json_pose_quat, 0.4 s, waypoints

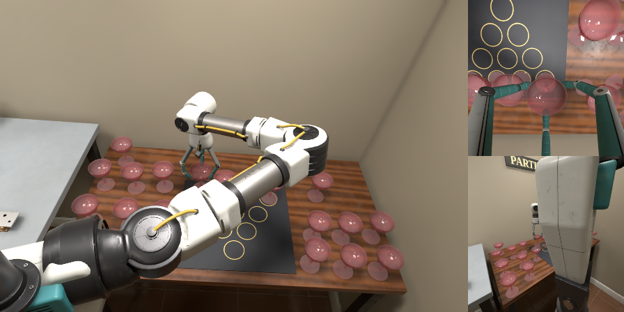R 480 -405 893, -1 0 -100, 77 64 0, 73, tips 0 -42 199, 38 22 200, -37 21 199. Base. Camera -256 -219 1733, 66 -28 -70, -32 -94 7
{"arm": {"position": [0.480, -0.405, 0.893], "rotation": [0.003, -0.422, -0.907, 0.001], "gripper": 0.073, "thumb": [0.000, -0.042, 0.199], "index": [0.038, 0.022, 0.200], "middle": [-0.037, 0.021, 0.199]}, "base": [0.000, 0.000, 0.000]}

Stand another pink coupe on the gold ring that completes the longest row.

{"arm": {"position": [0.479, -0.404, 0.862], "rotation": [0.001, -0.422, -0.907, 0.000], "gripper": 0.058, "thumb": [0.000, -0.038, 0.199], "index": [0.032, 0.018, 0.199], "middle": [-0.032, 0.018, 0.199]}}
